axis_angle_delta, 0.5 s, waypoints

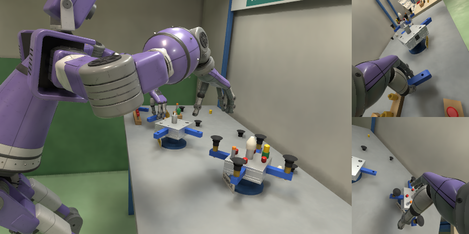R 433 -369 252, 0 0 -100, 100 0 0, 96, tips 15 -12 123, 21 106 124, 4 106 125, -13 107 122. L 551 167 57, 0 0 -100, -22 98 0, 15, tips 15 -32 124, 24 -62 125, 6 -62 125, -10 -41 62. Base. Camera -81 -939 468, 53 79 -31, 84 -54 6

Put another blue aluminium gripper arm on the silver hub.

right position: 0.0 0.0 -0.1; thumb: 0.0 0.0 0.0; ring: 0.0 0.0 0.0
left position: 2.6 -3.8 10.6; rotation: -0.13 0.07 0.99 2.8; gripper: 0.0; thumb: 0.1 -1.5 -0.5; index: -0.1 0.7 -0.2; middle: 0.0 0.6 -0.3; ring: 0.0 -0.1 -0.5
base: 0.0 0.0 0.0
